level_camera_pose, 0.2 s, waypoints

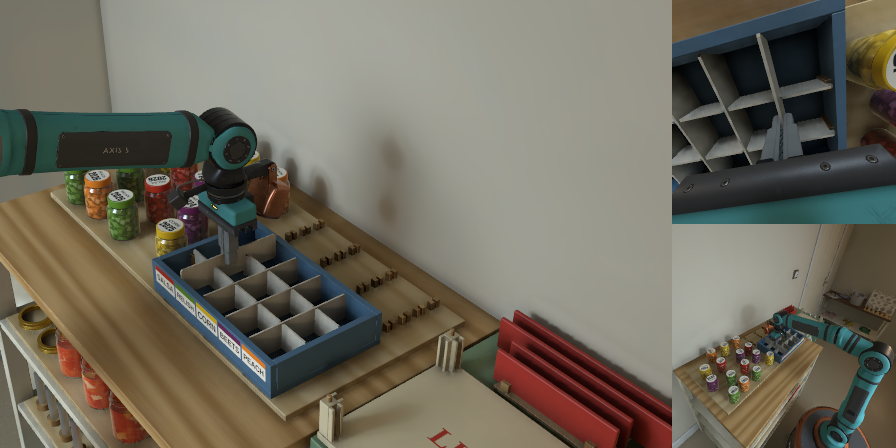R -160 865 1286, 0 100 0, -63 0 78, 2. Camera 946, 2 53 85, 100 -3 0
R460716571500600500437500578002

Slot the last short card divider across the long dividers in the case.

R460720571500600500437500578000
